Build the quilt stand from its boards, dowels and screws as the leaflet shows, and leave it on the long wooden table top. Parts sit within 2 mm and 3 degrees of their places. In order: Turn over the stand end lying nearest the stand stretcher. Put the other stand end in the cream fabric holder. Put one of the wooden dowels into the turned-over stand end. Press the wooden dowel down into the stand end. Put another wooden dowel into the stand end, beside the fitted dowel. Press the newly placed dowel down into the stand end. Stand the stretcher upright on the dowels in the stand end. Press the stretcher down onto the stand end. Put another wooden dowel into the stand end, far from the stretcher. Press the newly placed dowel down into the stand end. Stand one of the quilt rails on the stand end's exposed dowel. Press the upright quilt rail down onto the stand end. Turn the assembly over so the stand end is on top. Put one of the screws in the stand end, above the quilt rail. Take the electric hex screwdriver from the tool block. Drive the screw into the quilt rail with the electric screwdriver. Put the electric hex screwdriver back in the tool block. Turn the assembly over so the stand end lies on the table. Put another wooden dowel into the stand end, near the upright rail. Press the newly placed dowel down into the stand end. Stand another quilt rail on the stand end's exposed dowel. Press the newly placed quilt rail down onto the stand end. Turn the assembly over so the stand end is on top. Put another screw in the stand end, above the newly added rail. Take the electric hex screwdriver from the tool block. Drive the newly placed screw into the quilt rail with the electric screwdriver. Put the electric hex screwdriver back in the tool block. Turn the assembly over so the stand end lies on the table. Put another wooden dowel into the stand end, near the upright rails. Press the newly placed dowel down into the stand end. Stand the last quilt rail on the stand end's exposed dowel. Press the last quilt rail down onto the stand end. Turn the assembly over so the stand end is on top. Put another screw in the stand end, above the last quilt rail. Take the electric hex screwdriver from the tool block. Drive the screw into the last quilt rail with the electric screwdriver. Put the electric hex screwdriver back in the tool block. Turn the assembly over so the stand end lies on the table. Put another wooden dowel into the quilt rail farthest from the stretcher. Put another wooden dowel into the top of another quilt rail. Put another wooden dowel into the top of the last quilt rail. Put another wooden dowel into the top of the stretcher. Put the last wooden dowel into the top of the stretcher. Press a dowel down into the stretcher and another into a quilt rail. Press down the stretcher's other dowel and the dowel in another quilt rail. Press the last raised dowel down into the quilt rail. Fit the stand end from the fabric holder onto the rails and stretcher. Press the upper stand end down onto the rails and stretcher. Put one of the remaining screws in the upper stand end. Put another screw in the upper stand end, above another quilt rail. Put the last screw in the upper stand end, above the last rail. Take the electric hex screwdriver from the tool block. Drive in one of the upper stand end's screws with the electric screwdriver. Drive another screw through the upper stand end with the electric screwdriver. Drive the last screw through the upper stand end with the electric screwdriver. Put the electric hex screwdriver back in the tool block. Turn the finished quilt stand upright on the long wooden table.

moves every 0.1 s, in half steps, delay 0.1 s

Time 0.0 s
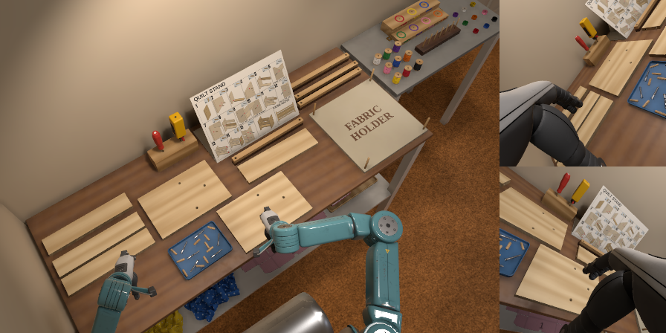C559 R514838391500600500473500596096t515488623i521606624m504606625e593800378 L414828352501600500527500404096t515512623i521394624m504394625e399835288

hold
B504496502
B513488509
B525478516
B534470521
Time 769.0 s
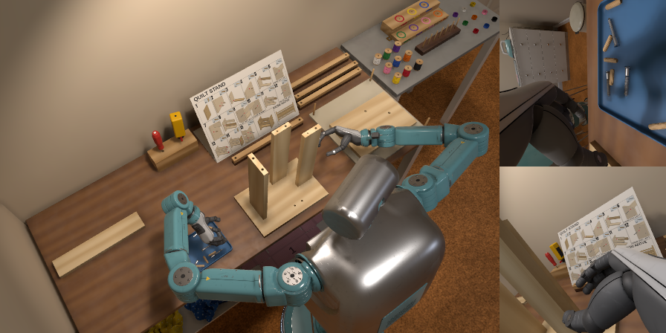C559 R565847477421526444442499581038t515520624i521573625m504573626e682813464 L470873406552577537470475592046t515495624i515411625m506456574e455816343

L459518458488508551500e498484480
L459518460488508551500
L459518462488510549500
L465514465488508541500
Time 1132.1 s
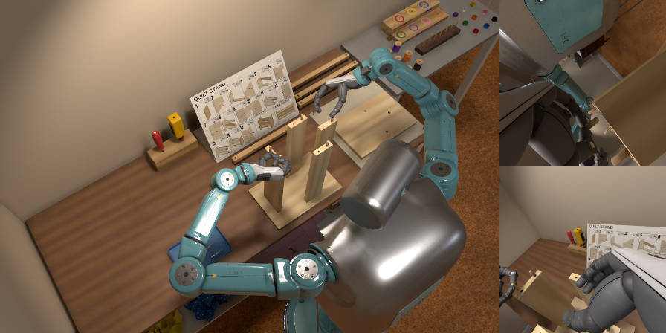C559 R559785472462558428426527561038t515520624i521574625m504573625e653796483 L524797439539520590409494541000t519462606i521446608m506455563e461789340

L500502500
hold
hold
hold
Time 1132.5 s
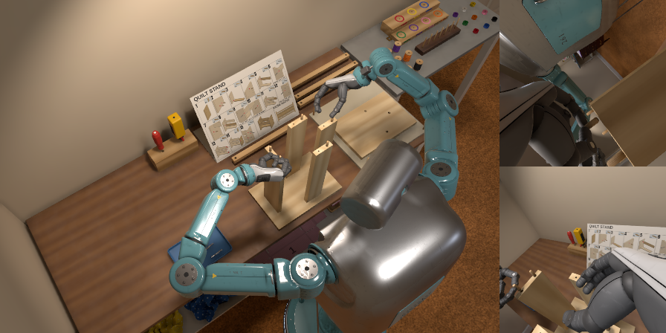C559 R559785472462558428426527561038t515520624i521574625m504573625e653796483 L524797439539520590409494541000t519462606i521446608m506455563e461789340

L502498502499500490500
L502498504498500480500
L502500504497500484500
hold
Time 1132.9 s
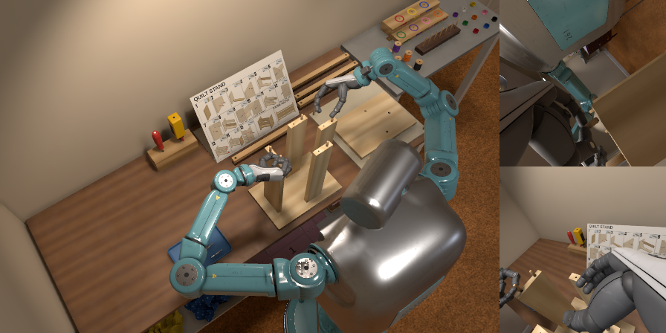C559 R558785472462558428426527561038t515520624i521574625m504573625e653796483 L524797440541518590409503541000t519462606i521446608m506455563e461792340

L500504500
L500508500t502490496i501511492
L500508500
L500504498
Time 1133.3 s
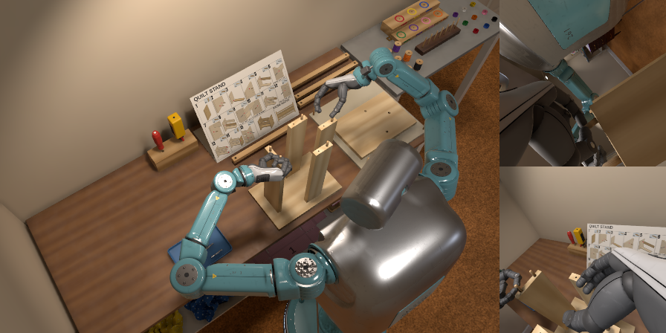C559 R559785472462558428426527561038t515520624i521574625m504573625e653796483 L524798440541518590409503541000t519462606i519446608m506455563e461793340

hold
L500502498
hold
L500504500
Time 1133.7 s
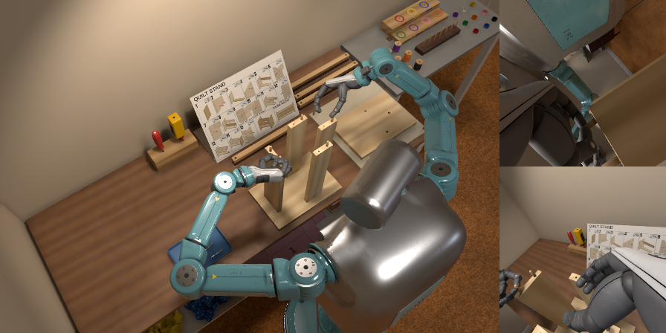C559 R559785472462558428426527561038t515520624i521574625m504573625e653796483 L524798439541518590409503541000t519462606i519446608m506455563e461793340

hold
L500502500
hold
hold
